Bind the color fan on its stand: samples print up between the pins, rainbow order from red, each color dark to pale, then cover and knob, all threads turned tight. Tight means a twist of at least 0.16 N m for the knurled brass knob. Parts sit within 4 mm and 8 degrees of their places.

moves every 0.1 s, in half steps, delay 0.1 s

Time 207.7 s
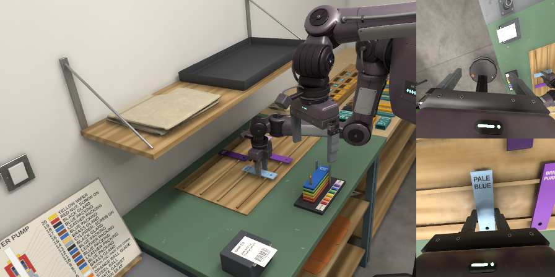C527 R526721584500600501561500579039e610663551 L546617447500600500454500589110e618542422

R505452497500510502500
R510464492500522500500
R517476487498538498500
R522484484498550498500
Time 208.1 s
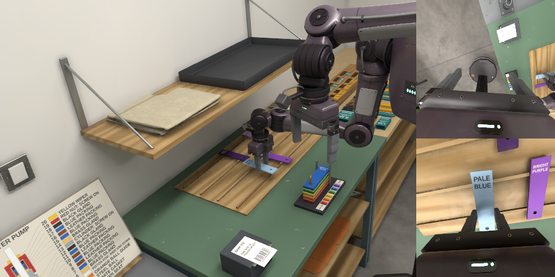C527 R527713582499600500571500571039e610664548 L546617447500600500454500589110e618542422

R522488482500556500500
R522490480500560500500
R524490480500560500500
R525486478500560500500
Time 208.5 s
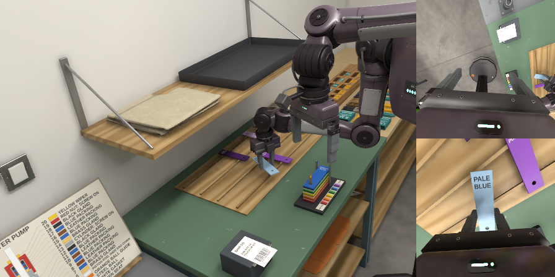C527 R531710579500600500594500534039e615664547 L546617447500600500454500589110e618542422

R527480477500560500500
R532472474500560500500e529500500
R532464474500554500500e529500500
R530458473500544500500
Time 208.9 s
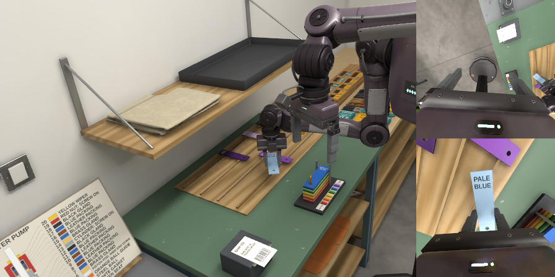C527 R537705573500600500599500488039e622664547 L546617447500600500454500589110e618542422

R532458474500536500500
R531460476500530500500
R542460466500528500500
R560458447500532500500
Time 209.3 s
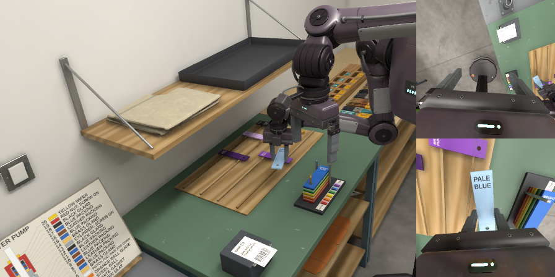C527 R543696568499600501593501462039e629664548 L546617447500600500454500589110e618542422

R579468430498532500500
R589484422498524500500
R587496424500516498500
R577500434500512498500e572464527
